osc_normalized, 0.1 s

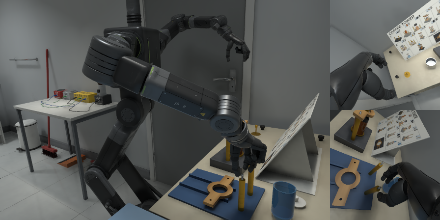R 436 -401 147, 0 0 -100, 64 77 0, 32, tips 15 23 124, 23 70 126, 6 70 125, -10 40 66, -22 39 60. L 449 287 418, 0 0 -100, -95 30 0, 70, tips 15 -4 124, 24 -89 126, 6 -90 126, -10 -40 66, -22 -39 59. Base. Camera 370 -1037 503, -23 94 -27, 97 23 -5

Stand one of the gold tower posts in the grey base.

[-0.003, 0.000, -0.063, -0.006, 0.002, 0.000, 0.33, 0.000, 0.000, 0.000, 0.000, 0.000, 0.000, 0.000, 0.000, 0.000, 0.000, 0.000, 0.000, 0.000, 0.000, 0.000, 0.000, 0.000, 0.000, 0.000, 0.000, 0.000, -0.47, 0.000, 0.000, 0.000, 0.000, 0.000, 0.000, 0.000, 0.000, 0.000, 0.000, 0.000, 0.000, 0.000, 0.000, 0.000, 0.000, 0.000, 0.000]
